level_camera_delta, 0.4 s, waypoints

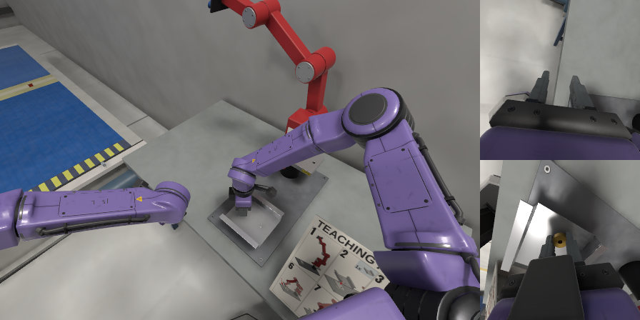R 11 673 374, 0 100 0, 1 0 100, 25. L -212 581 328, -28 86 43, 65 -16 74, 42. Base. Head -18 48. Camera 747, 0 74 67, 100 0 0

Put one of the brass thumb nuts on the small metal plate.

R499502499500500500515 L500500500 B500500500 E501500
